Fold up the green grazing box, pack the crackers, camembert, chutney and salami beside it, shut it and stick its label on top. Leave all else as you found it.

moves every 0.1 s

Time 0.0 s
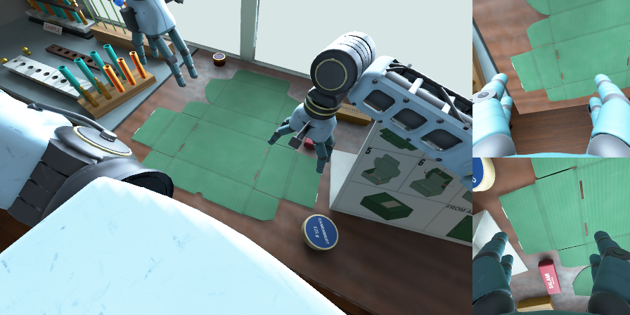C560 R535598314500600500421500561112t519434631i519566631m481566631r481434631e586552256 L457568351500600500579500439112t519566631i519434631m481434631r481566631e401516299 E538559

R500499499 L500499498
R500497499 L500497498
R500492499e499493500 L500492499e500493501
R500484498e500485500 L500484499e500484501
R500476498e500476500 L500475499e500476501
R500469498e500471500 L500468498e501472501
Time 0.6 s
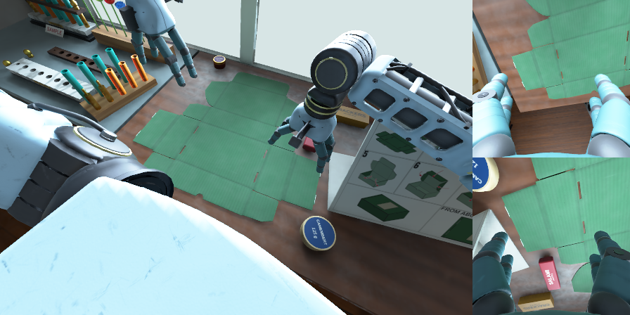C560 R535598314500600500421500561112t519434631i519566631m481566631r481434631e586551256 L457568351500600500579500439112t519566631i519434631m481434631r481566631e401515299 E538559

R501466499e499470501 L500466498e501472501
R501468499e499471501 L500468498e501472501
R500471499e499473501 L500471498e501473501
R500474498e499474500 L500473499e500474501
R500473498e499474500 L500473499e500474501
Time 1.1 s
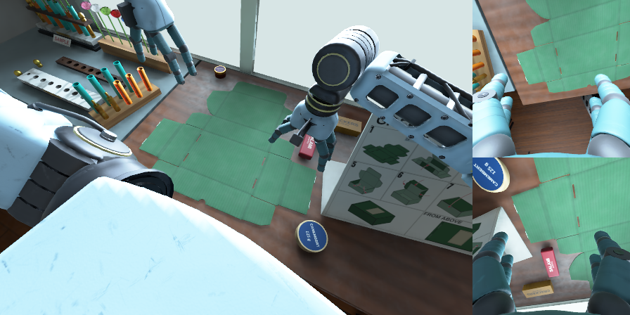C560 R536596314500600500421500561112t519434631i519566631m481566631r481434631e586551257 L457567351500600500579500439112t519566631i519434631m481434631r481566631e401515299 E538559

R500473498e500473500 L500473499e500474501
R500474499e499474500 L501474498e500474501
R500474499e499474501 L501473498e500474501
R500476499e499475500 L500475498e500474501
R500480498e500478500 L500480498e500476501
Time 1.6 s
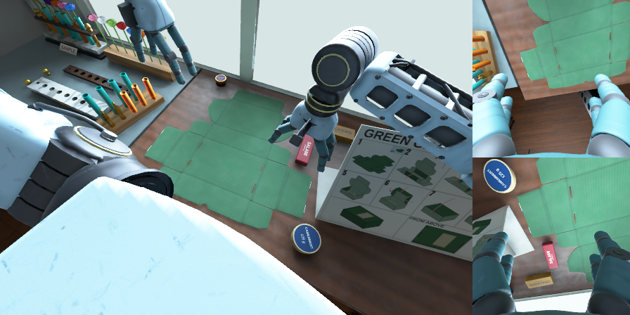C560 R536597314500600500421500561112t519434631i519566631m481566631r481434631e586551257 L457567351500600500579500439112t519566631i519434631m481434631r481566631e401516299 E538559

Re500485500
hold
hold
hold
hold
B496505504
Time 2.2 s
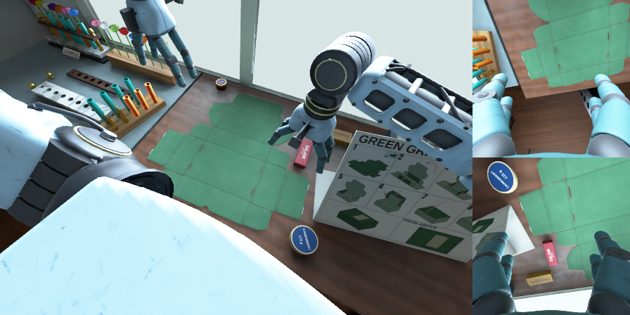C560 R535598314500600500421500561112t519434631i519566631m481566631r481434631e586552256 L457569351500600500579500439112t519566631i519434631m481434631r481566631e401516299 E538559

B489514510
B480524517
R494498499 B473533524
B466540529
B462546533
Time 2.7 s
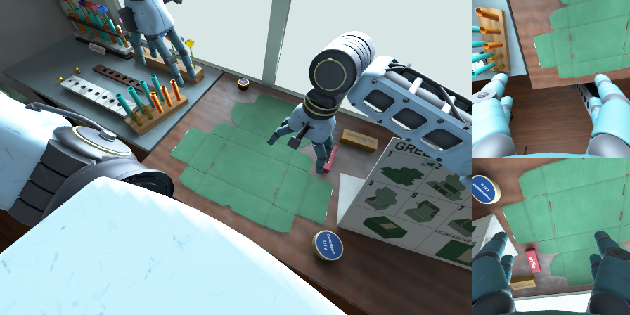C560 R535598313500600500421500561112t519434631i519566631m481566631r481434631e585552256 L456568351500600500579500439112t519566631i519434631m481434631r481566631e400516298 E538559

B459549535
B458549536
B459548535
B462545533
B466540530
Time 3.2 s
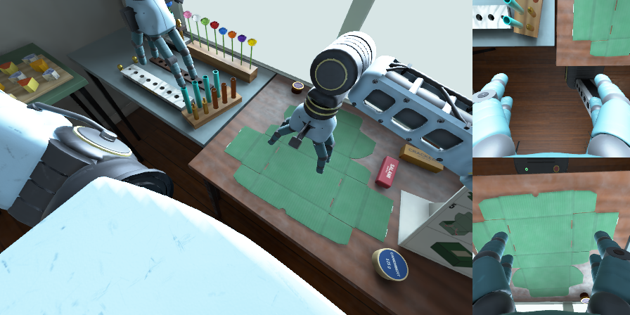C560 R536598314500600500421500561112t519434631i519566631m481566631r481434631e587552256 L457568351500600500579500439112t519566631i519434631m481434631r481566631e402516299 E538559

B472533525
B480525518
B488516511
hold
hold
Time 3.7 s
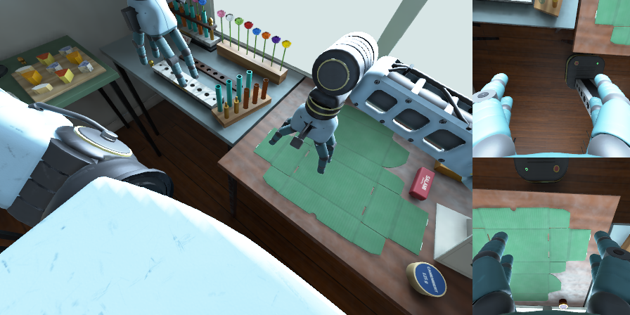C560 R537598314501600500421500561112t519434631i519566631m481566631r481434631e588552256 L458568351500600500579500439112t519566631i519434631m481434631r481566631e403516299 E538559

hold
hold
hold
hold
hold
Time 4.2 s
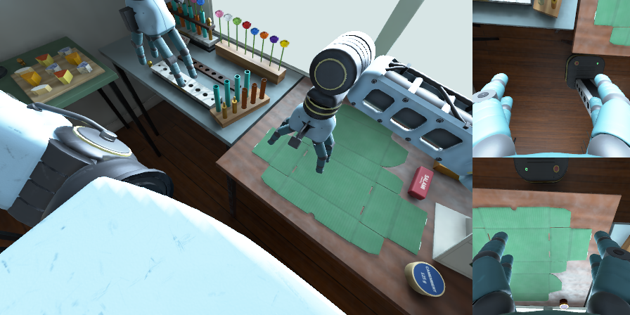C560 R535598314500600500421500561112t519434631i519566631m481566631r481434631e586552257 L457568351500600500579500439112t519566631i519434631m481434631r481566631e401516299 E538559

hold
hold
E490499
E465496
E432491
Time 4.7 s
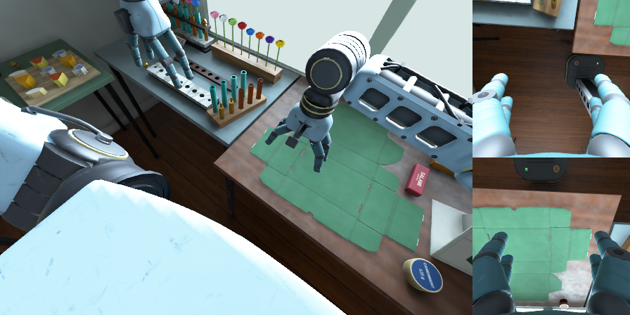C560 R534598314500600500420500559112t519434631i519566631m481566631r481434631e585552258 L454568351500600500581500441112t519566631i519434631m481434631r481566631e400516297 E536559

E402487
E387485
E391486
E414489
hold
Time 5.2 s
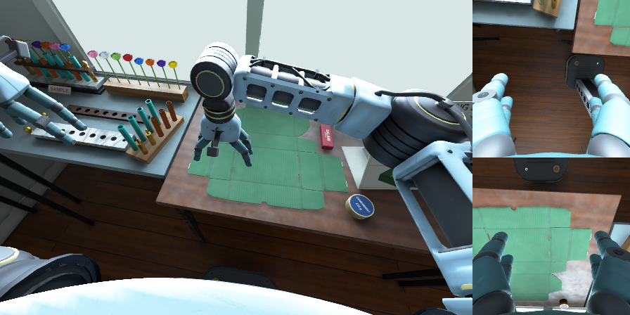C556 R489599321500600500401500513112t519434631i519566631m481566631r481434631e562553297 L402570314500600500599500487112t519566631i519434631m481434631r481566631e381517240 E507555

hold
hold
hold
hold
hold
hold
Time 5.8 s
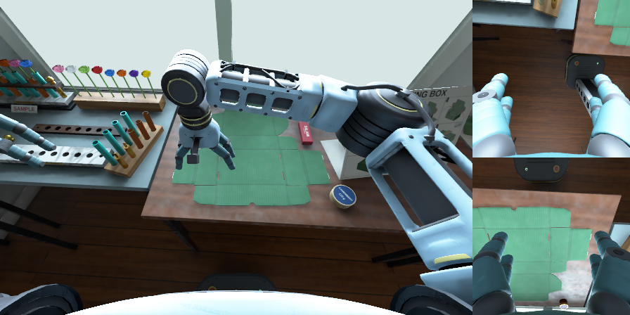C555 R478600319500600500400500500112t519434631i519566631m481566631r481434631e553553304 L393570301500600500600500500112t519566631i519434631m481434631r481566631e381517225 E500554

R512500503509494503500t500508500i500492500m500492500r500508500 Lt500492500i500508500m500508500r500492500
R525500507519487506500t500512500i500488500m500488500r500512500 Lt500488500i500512500m500512500r500488500
R542501513530480509500t500511500i500489500m500489500r500511500 Lt500489500i500512500m500512500r500488500
R554501517535476511500t500511499i500489499m500489499r500510499 L504498500501500499500t500489500i500511500m500511500r500489500
R562502519536476511500t500511500i500489500m500489500r500511500 L515499506506503495500t500489500i500511500m500511500r500489500
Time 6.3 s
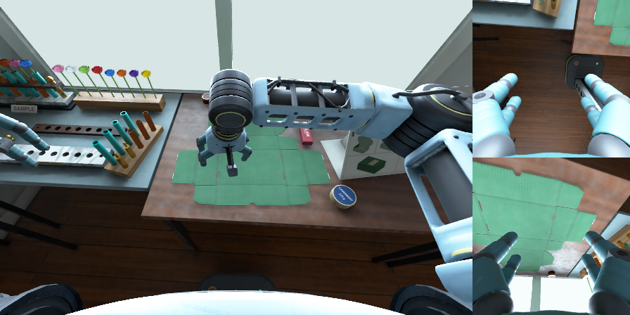C555 R491600325486594532403493476085t519450631i519552631m481552631r481448631e572553303 L393570301501600500600499500086t519551631i519448631m481448631r481552631e381517225 E500554

R565503519535478511500t500511500i500489500m500489500r500511500 L527500515511506490500t500489500i500511500m500511500r500489500
R565505519534481510500t500512500i500488500m500488500r500512500 L541502523515508484500t500489500i500511500m500511500r500489500
R565506519533483509500t500512500i500489500m500489500r500511500 L549504528517509480500t500489500i500511500m500511500r500489500
R566508518533483505500t500512500i500489500m500489500r500511500 L556506529516508478500t500489500i500511500m500511500r500489500
R567509517533483501500t500512500i500488500m500488500r500512500 L559509528513508478500t500488500i500511500m500511500r500489500
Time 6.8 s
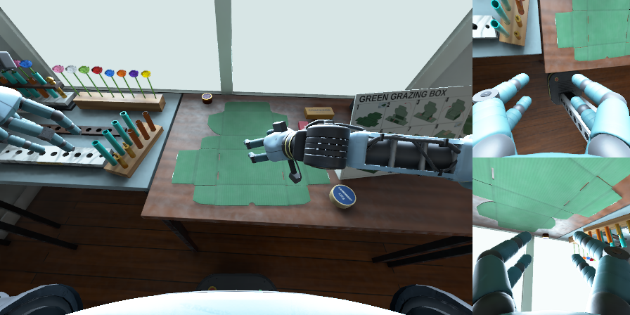C555 R517602335461566564414500448051t519468631i519536631m481536631r481464631e609559280 L411571312526595519596476487053t519534631i519464631m481464631r481536632e375526228 E500554

R568511515536479495500t500511500i500488500m500488500r500512500 L561513526509507479500t500488500i500512500m500512500r500488500
R568514512537475488500t500505500i500489500m500489500r500511500 L561517523506506480500t500494500i500511500m500511500r500489500e489535534
R568519506537469482500t500504500i500494500m500494500r500506500 L560522520502504482500t500495500i500506500m500506500r500494500e496516534
R565522500533466478500t500503499i500497499m500497499r500503499 L557525517499502485500t500498499i500502499m500502499r500498499e503496533
R551520494525469479500t500508498i500490497m500490497r500510497 L546524512498501489500t500493498i500507498m500507498r500492498e508485529
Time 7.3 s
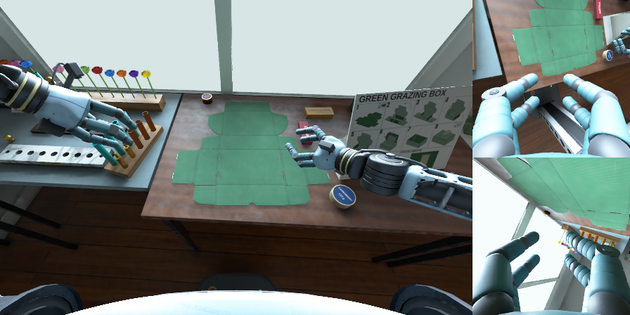C555 R544609339443540572445546430030t519477631i519524631m481524631r481476631e624558249 L436580322549584521586454479032t519523631i519475631m481475631r481525631e372535241 E500554

R534515492516475483500t500501500i500499500m500499500r500502500 L534520507498501493500t500499500i500502500m500502500r500498500
R521510493510480487500t500498500 L523516504498501495500r500499500
R515509493507482488500t500496501i500503501m500503501r500497501 L517515502498500496500
R514510493506483488500 L515515502497500497500
R514510493506483488500 L516515502497500498500
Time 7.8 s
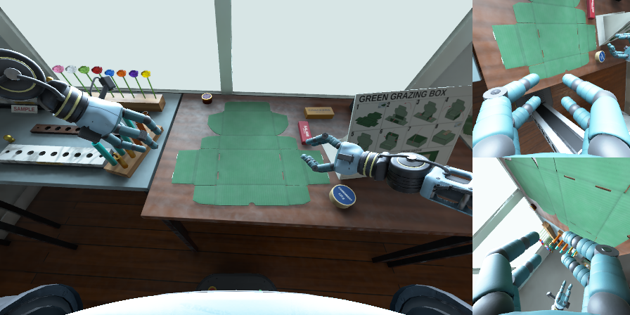C555 R553613336432543559477565427030t519477631i519523631m481523631r481477631e625556244 L446587324555582517583448480030t519523631i519476631m481476631r481523631e375529249 E500554

R515512492509476482500 L522523502495499498500
R517515489513465473500 L529537502492498499500
R516518485516455465500 L531550502489497500500
R514519483516450461500 L529559502488496502500
R510520483514448460500 L523564501488495505500
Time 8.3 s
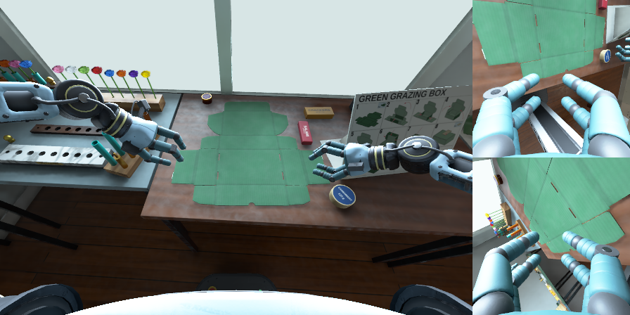C555 R559620331428561534536574443030t519477631i519523631m481523631r481477631e624556247 L456602325554583509584447489030t519523631i519476631m481476631r481523631e383524265 E500554

R506518483511447460500 L517566499489495508500
R503516484508451464500 L511560498491496510500
R501513487506458469500e489484537 L507552498494498510500e524503530
R500509491503471478500 L503536498496499508500e525505527
R500503495502484488500
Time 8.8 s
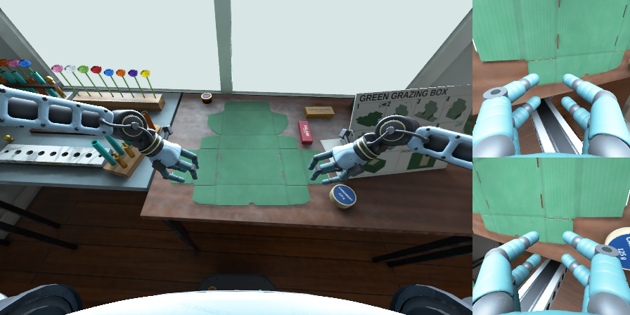C555 R561627324453588503588547494030t519477631i519523631m481523631r481477631e620552259 L461625324544590500590456499030t519523631i519476631m481476631r481523631e396525282 E500554

hold
R499500497500498499500
L500500499
hold
hold
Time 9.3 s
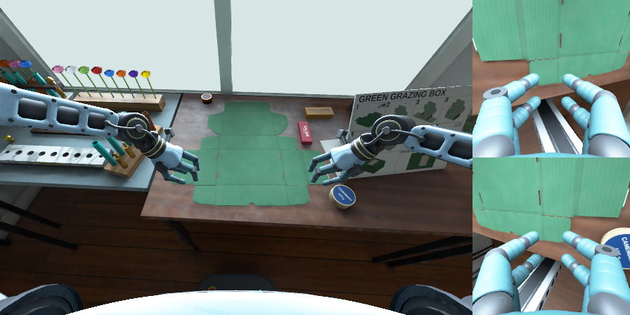C555 R561628324457590500590543500030t519477631i519523631m481523631r481477631e620550261 L461628324542591499591458500030t519523631i519476631m481476631r481523631e398526284 E500554

hold
R499499499 L499499499
R499498498
hold
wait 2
L499500499
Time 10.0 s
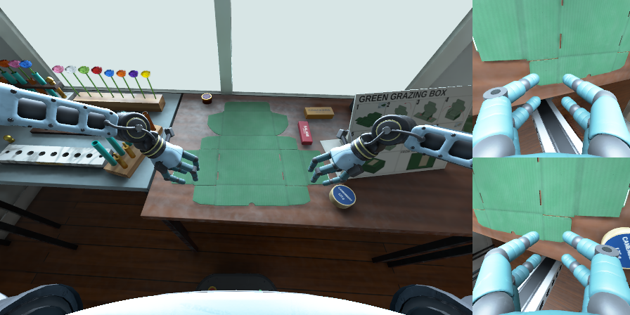C555 R561628324457590500590543500030t519477631i519523631m481523631r481477631e620550261 L461627324542591499591458500030t519523631i519476631m481476631r481523631e398526284 E500554

L497499499500499500500
R499500499 L492498500500497501500
L482496503500493502500
L470494505500489503500
L457491507499484503500
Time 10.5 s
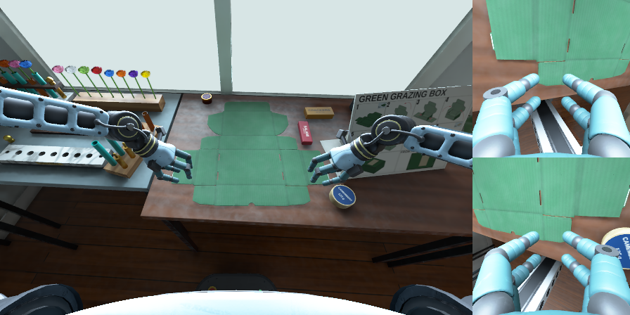C555 R561628324457590500590543500030t519477631i519523631m481523631r481477631e620550261 L454626326540592503591460508030t519523631i519476631m481476631r481523631e396524282 E500554

L446488506498479503500
L437487503496474502500
L432486498495469501500
L431487493494466498500e471498454
L434490487493464495500e470505450
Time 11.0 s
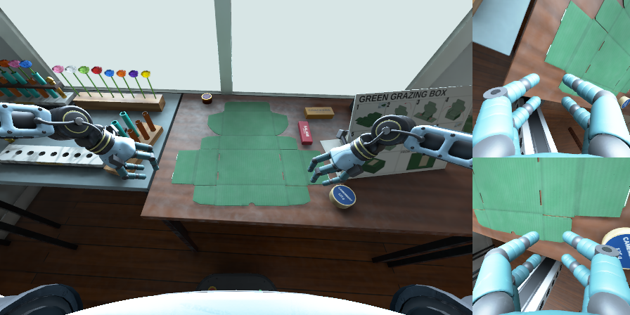C555 R561628324457590500590543500030t519477631i519523631m481523631r481477631e620550261 L430621327536592512583462541030t519523631i519476631m481476631r481523631e386521267 E500554

R500499499 L442495480492463491500e470514448
L455502474490463487500e472522449
L472509472488465483500e474532452
L490514473488471481500e477542458
L506517479491481482500e481548466
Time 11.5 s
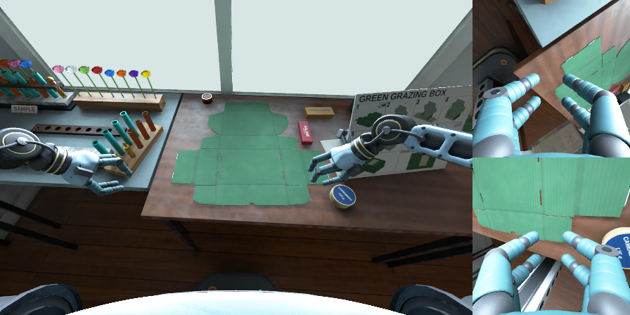C555 R561628324457590500590543500030t519477631i519523631m481523631r481477631e620550262 L413623317548585521539458582030t519523631i519476631m481476631r481523631e374531245 E500554

L519516487497494485500e486550477
L530516495503504488500e491551489
L540514501506512491500e494551500
L549512505508517493500e498550510
L555508507509521495500e502547519
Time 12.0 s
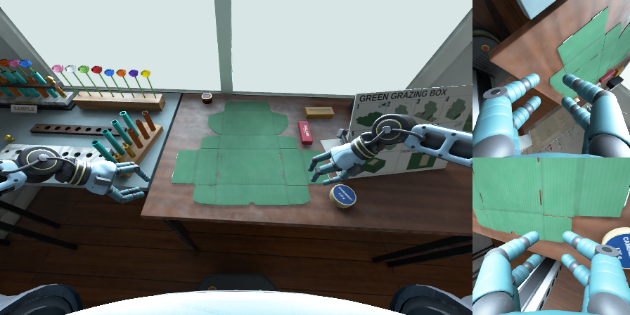C555 R561627324457590500590543500030t519477631i519523631m481523631r481477631e620551262 L428629316562576518540449576030t519523631i519476631m481476631r481523631e370551241 E500554

L558505507510524498500e505536528
L559502507511526500500e509527537
L557499507512527503500e511518541
L552498506512527506500e513510543
L544497505512527509500e515502544
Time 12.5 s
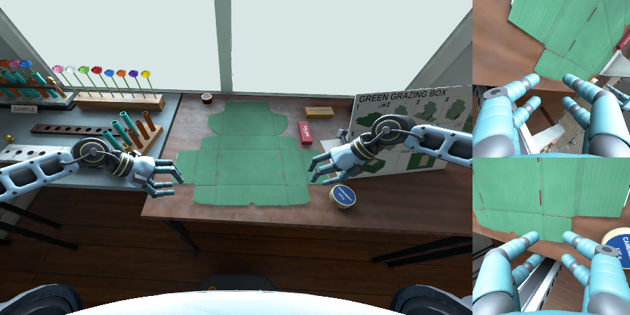C555 R561628324457590500590543500030t519477631i519523631m481523631r481477631e620550261 L449630319566575507562440551030t519523631i519476631m481476631r481523631e373564254 E500554

L536497504512526511500e515494542
L527497504511524512500e515490538
L519497504511521513500e515486534
L512497505510518512500e514483529
L506498505509515512500e512484523
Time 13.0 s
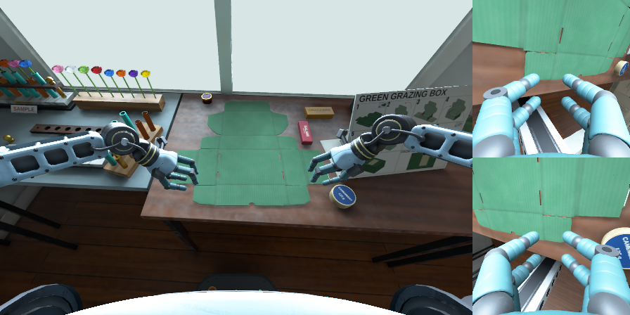C555 R561627324457590500590543500030t519477631i519523631m481523631r481477631e620550261 L461629321552585499585449514030t519523631i519476631m481476631r481523631e379559270 E500554

L502498505507513510500e511485519
Re500503501 L500498504506510509500e509487515
L500498503505507506500e507489511
L500499501503504504500
hold
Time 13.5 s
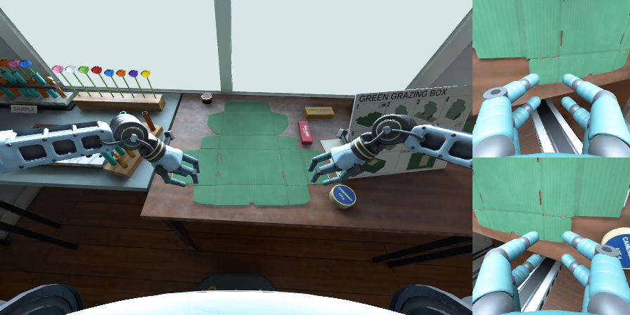C555 R561627324457590500590543499030t519477631i519523631m481523631r481477631e620551261 L461629323543590500590457500030t519523631i519476631m481476631r481523631e382554275 E500554

hold
hold
R496517496500500499500 L501514498
R493534493 L503529497
R493546492 L503541496500499500500
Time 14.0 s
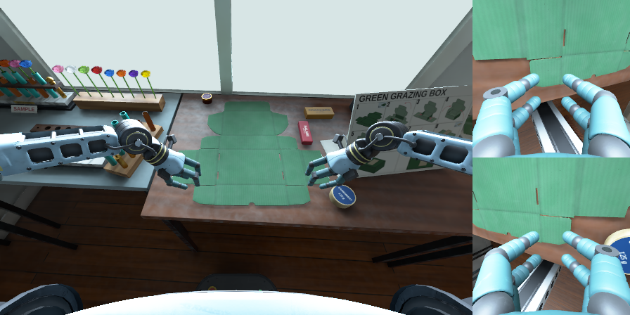C555 R560634323458591500591542499030t519477631i519523631m481523631r481477631e619552263 L462634323542591500591458500030t519523631i519476631m481476631r481523631e383555277 E500554

R495546494 L503543497
R497538496 L502538497
R499529498 L500529498
R500520498 L499521498
R500514498 L499514498
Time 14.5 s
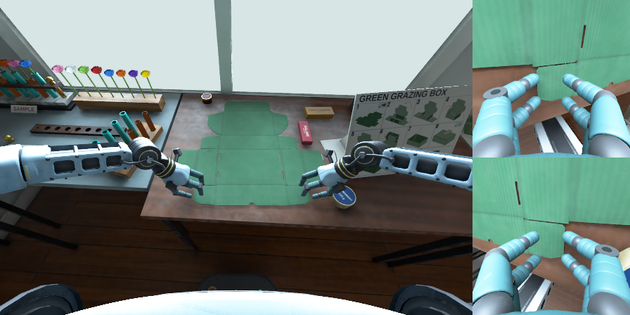C555 R559648322458591500591542499030t519477631i519523631m481523631r481477631e617556267 L462648322542591500591458500030t519523631i519476631m481476631r481523631e386561279 E500554

R500508499 L500508499
hold
L500501499
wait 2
R499501499 L500501499
R498503499 L501503499
Ri500501500
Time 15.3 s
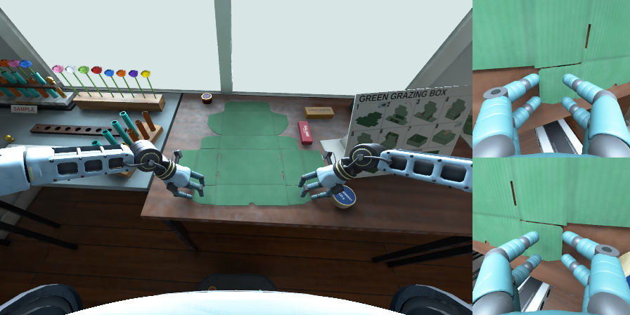C555 R559650322458591500591542500029t519477631i519522631m481522631r481477631e616557268 L462650322542591500591458500029t519523631i519477631m481477631r481523631e387562280 E500554

hold
Ri500502501m500502501
Li500499500m500499500
hold
Ri500503501m500503501
R496502499 L504501500
R491501499 L509500500i500498501m500498501
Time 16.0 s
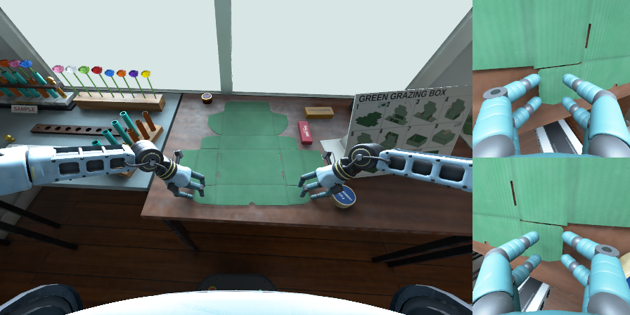C555 R558650322458591500591542500029t519477631i519522631m481522631r481477631e616557269 L463650322542591500591458500028t519523631i519478631m481478631r481523631e387563281 E500554

R489499499m500503501 L511498500
R491497499i500503501m500503501 L509496500i500498501m500498501
R493493499500500500500i500501501m500501501 L507492500500500500500
R495486499500500499500e500492501 L505486500500500501500
R494484497i500498500m500497500 L502483497i500503499m500504499
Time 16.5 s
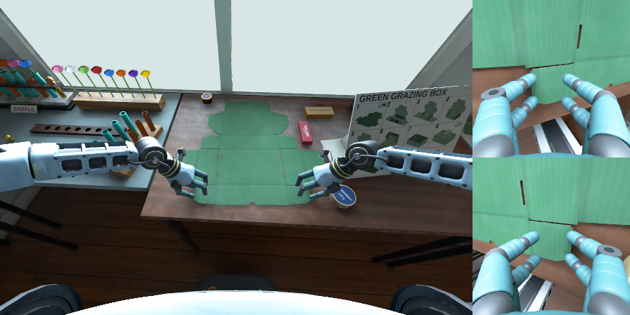C555 R556647322460591500591540499036t519477631i519529632m481529632r481477631e616556269 L465647322541591500591459500034t519523631i519472632m481472632r481523631e388562281 E500554

R491487492i500495500m500495500 L496487492i500505499m500505499
R487493488i500494499m500494499 L491493488i500506499m500506499
R485497486i500493499m500493499e501502498 L488498486i500506499m500506499
R484499486i500492498m500492498e501504498 L487499486i500506499m500507499
R484499486m500491498e500506499 L487500486i500507499m500508499
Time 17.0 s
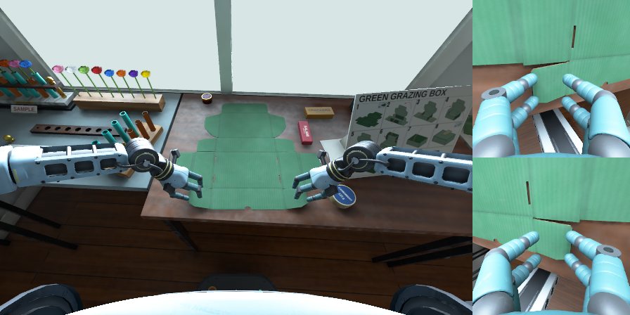C555 R552645318460592500592540500035t519477631i519528632m481528632r481477631e617555268 L462645319540591500591460500033t519523631i519474632m481473632r481523631e385560278 E500554

R484500486i500491498m500491498 L488500486i500507498m500508498
R484499486i500491498m500490498 L488500485i500508498m500508498
R484500486i500490498 L488500485m500509498e492497488
R483500486m500489498 L488500485i500508498
R483500486i500490498m500489497 L488500486m500509498
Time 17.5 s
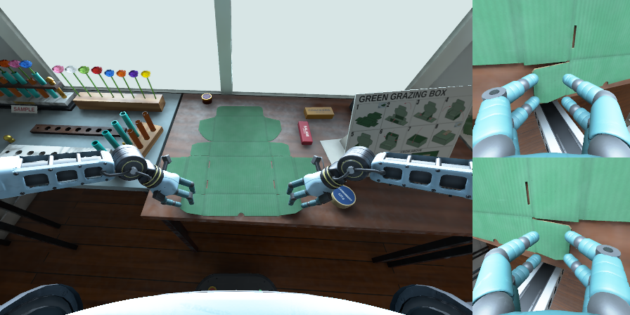C555 R546645312460592500592540500033t519477631i519526632m481526632r481477631e617556268 L455645313540592500592460500031t519523631i519475631m481475631r481523631e380559271 E500554

R483500486i500489497m500489497 L488500486i500508498
R481494487500500499500m500488497 L494494488500500502500m500509498
R479484491500500495500i500489497 L504485491500501505500i500509498m500510498
R476477495500500492500 L516478495500501509500
R473476498500500489500m500488497 L525476498500500511500
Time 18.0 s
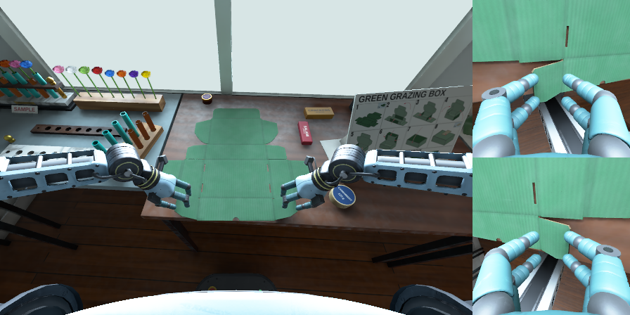C555 R539640309468595501595532500032t519477631i519525631m481525631r481477631e615554271 L455640310533595500595467500031t519523631i519475631m481475631r481523631e378557269 E500554

R473481499500500489500i500488497 L526481499500500511500i500510498m500511498
R475488499500500491500m500488497 L524487499500500509500
R488491499500500499500 L511490499500500501500
R506490499500500510500i500492499 L493489499500500491500
R525502499500500515500i500496500m500495500 L475502499500500485500i500504500
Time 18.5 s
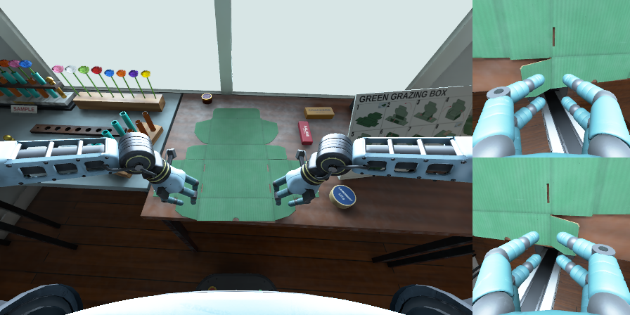C555 R535634309472596500596528499021t519477631i519514629m481514628r481477631e611551276 L459634309528596500596472500022t519523631i519484629m481484629r481523631e382554274 E500554

R538525498500500513500i500504502m500503502 L462525498500500487500i500497501m500498501
R536542497500500510500i500508502m500508502 L464543497500500490500i500493502m500493502
R523546499500500509500i500508502m500509502 L477545499500499491500m500492501e496512490
R510534501501500508500i500506501e500510499 L490534500500499492500i500495501m500494501e500508498
R502519500 L498519500
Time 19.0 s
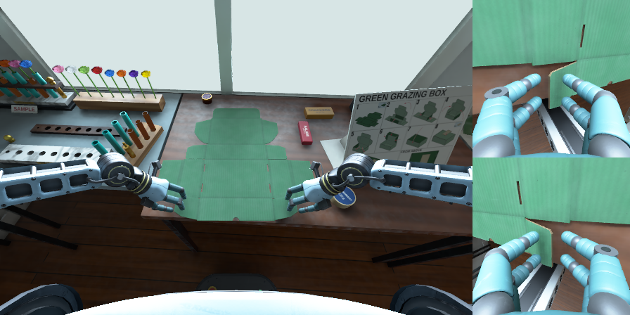C555 R545647309459591500591541500028t519477631i519521631m481521631r481477631e618557267 L449647309542591499591458500028t519523631i519478631m481478631r481523631e377559265 E500554

L500507499
R500501498500500501500
hold
hold
hold
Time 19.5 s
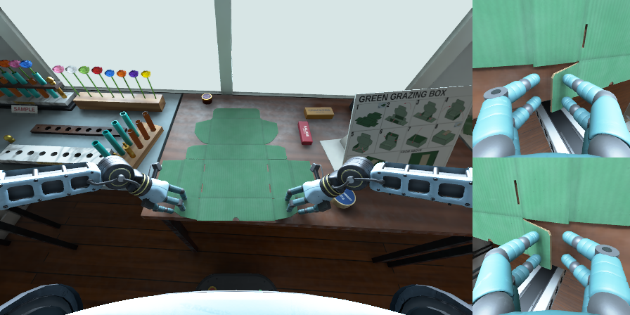C555 R545649309456590500590544500030t519477631i519523631m481523631r481477631e617558267 L449649309544590500590456500029t519523631i519477631m481477631r481523631e377559265 E500554

R496496499500500501500 L505496500500500499500
R491491499500500502500 L509491499500500497500
R487481499501500506500 L514481499500500493500
R484472499501500511500 L517472498500500489500
R479468499500500515500 L522468499500500486500
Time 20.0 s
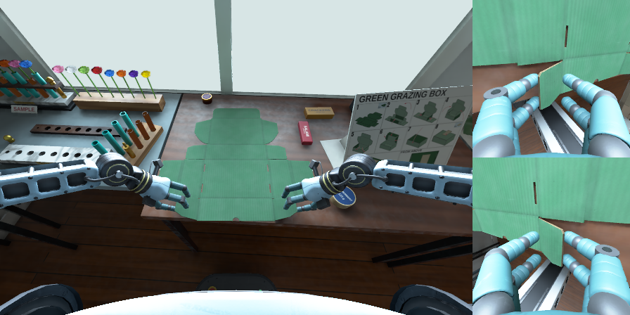C555 R541643309449586500586551500030t519477631i519523631m481523631r481477631e618557265 L454642309551586500586449501029t519523631i519477631m481477631r481523631e376559264 E500554

R474470499500500516500 L527470499501500484500
R469477499500500515500 L531477499500500485500
R466486500500500512500 L534486499500500488500
R464495499500500508500 L535495499500500492500
R465503499 L535503499
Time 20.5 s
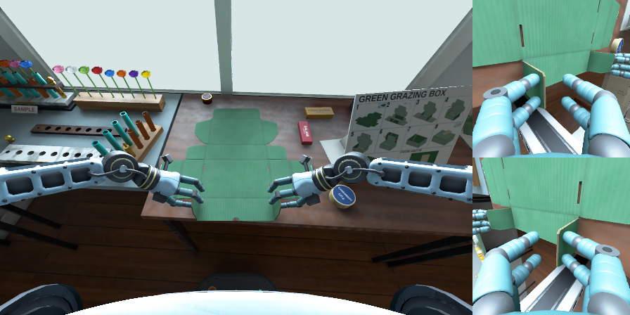C555 R529635309436577500577564500030t519477631i519523631m481523631r481477631e617558267 L466635309564577500577436500030t519523631i519477631m481476631r481523631e377560266 E500554

R467510499e483503528 L532510499e516505527
R470515499 L529515499m500501500
R475520499 L525520499
R479524499 L522524499
R484526499 L516526498
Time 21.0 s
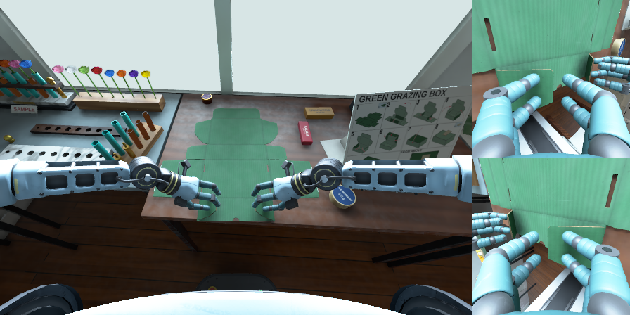C555 R516643309435576500576565500030t519477631i519523631m481523631r481477631e610560278 L479643309565576500576435500029t519523631i519477631m481477631r481523631e384563276 E500554

R489525499 L511525498
R495517499
R499505498 L501505499
R506489498i500502501 L494488499m500498500
R514475499i500504502m500504502 L486474500
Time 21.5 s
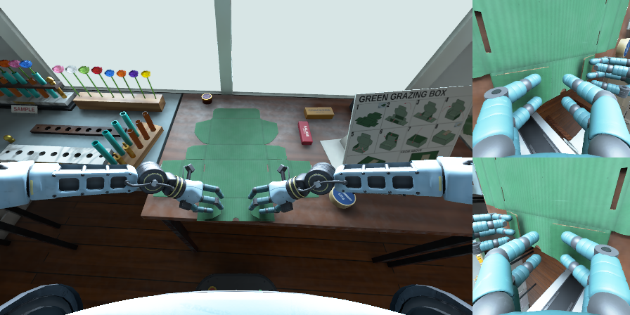C555 R514647309435576500576565500028t519477631i519521630m481521630r481477631e607563280 L480647309565576500576435500028t519523631i519479631m481479631r481523631e386565278 E500554

R529465501m500502501 L471465501i500497500
R542465502500500499500i500503501 L459466502500501501500i500499500
R550474509500500497500 L450475509500501503500
R552485519500500496500i500500499 L449485520500501504500
R543495535500500494500e502495497 L457495536500500506500
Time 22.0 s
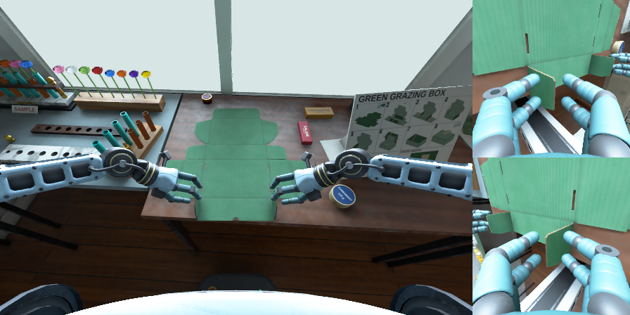C555 R531635312437577501577563500031t519477631i519524632m481523631r481477631e617558268 L464635313563577501577437500030t519523631i519477631m481477631r481523631e377560267 E500554

R531502549499499493500e490496518 L469502549499500507500e509496518
R520505558499499492500i500499500e480498534 L480505557500500508500e520498534
R514507561500500492500e474500539 L486507561500500509500
R511507561501500491500 L489507561501500509500
R510506561501500491500 L491507561501500509500
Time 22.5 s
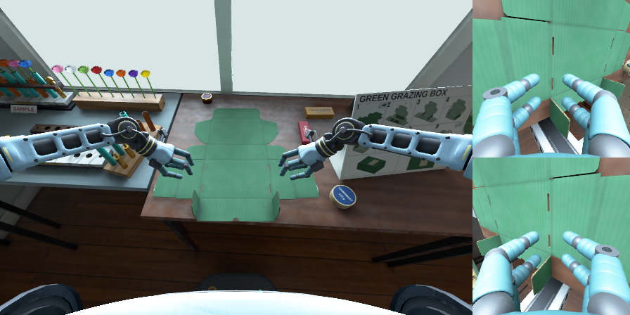C555 R541638337446584499584554500030t519477631i519523631m481523631r481477631e610557278 L453638337554584499584446500030t519523631i519477631m481477631r481523631e384559277 E500554

R509506561501500491500 L491506561501500509500
R509508561501501491500 L491508561501500509500
R509512560501501492500 L491512560501499509500
R509517555501501492500 L492517555501499508500
R506523538 L495523538
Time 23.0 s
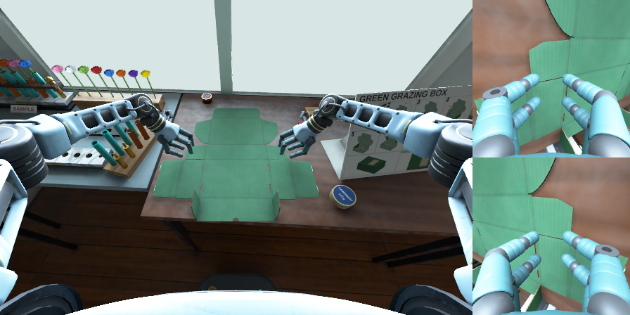C555 R545642360455589499589545500030t519477631i519523631m481523631r481477631e592562293 L450642360545589499589455500030t519523631i519477631m481477631r481523631e403564292 E500554

R503526520 L497526520
R501523506 L499523506
R500516500 L500516500
R500509498501500499500 L500509498
hold
